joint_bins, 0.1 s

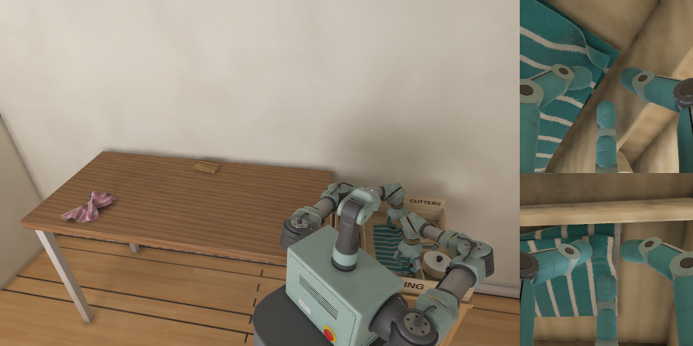R joints 92 0 -111 77 -118 86 44, 541 44 768, 16 -8 -98, -97 -18 -14, 29, tips 0 -23 146, 19 11 147, -19 11 147. L joints 78 25 -84 54 -127 76 26, 721 216 770, 35 -8 -93, 90 29 31, 29, tips 0 22 146, 19 -11 147, -19 -11 147. Torso joints 266. Base. Camera -507 -377 1880, 47 68 -55, 81 -58 -2

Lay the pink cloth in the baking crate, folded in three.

133 129 131 130 132 132 125 52 128 128 128 128 128 128 128 128 128 134 131 126 135 128 136 131 52 128 128 128 128 128 128 128 128 128 128 128 128 128
